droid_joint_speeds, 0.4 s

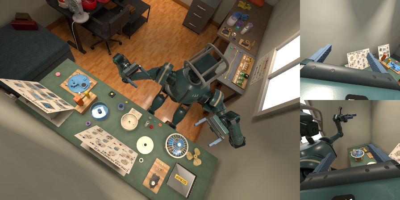R joints 29 50 43 115 -41 95 -15, 269 -310 466, 21 97 -7, 98 -21 4, 110. L joints 90 49 -31 126 -112 72 34, 430 134 565, 82 -57 -7, -57 -81 -12, 110. Torso joints 371. Base. Camera 738 -171 1273, -42 -3 -91, -46 87 18

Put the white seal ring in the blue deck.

[0.00, 0.00, 0.02, 0.00, 0.01, 0.00, 0.01, 0.00, 0.01, 0.00, 0.00, 0.01, 0.00, 0.01, 0.01, 0.00, 0.000, 0.152, 0.100, -0.176]
